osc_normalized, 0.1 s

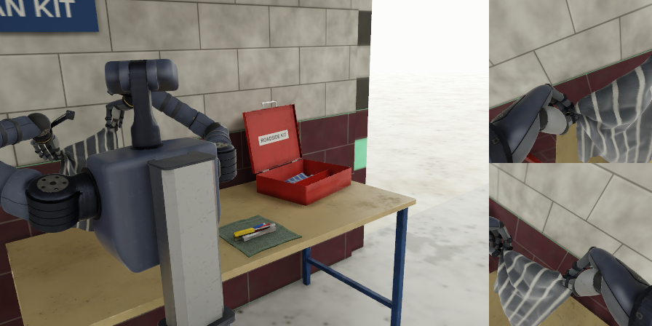R 626 -137 467, 27 25 -93, 95 11 30, 0, tips 16 40 125, 22 49 125, 8 48 126, -13 47 121, -28 49 109. L 643 53 394, 27 -36 -89, -96 1 -30, 0, tips 17 -45 122, 21 -59 126, 4 -56 124, -12 -52 122, -28 -54 109. Base. Camera -832 430 697, 74 -62 -25, -65 -76 -4

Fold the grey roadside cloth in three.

[0.019, -0.015, -0.034, 0.024, 0.002, 0.008, 1.00, 0.000, 0.000, 0.000, 0.000, 0.000, 0.000, 0.000, 0.000, 0.000, 0.000, 0.000, 0.000, 0.000, 0.000, 0.000, 0.020, 0.008, 0.031, 0.042, -0.001, 0.000, 1.00, 0.000, 0.000, 0.000, 0.000, 0.000, 0.000, 0.000, 0.000, 0.000, 0.000, 0.000, 0.000, 0.000, 0.000, 0.000, 0.000, 0.000, 0.000]
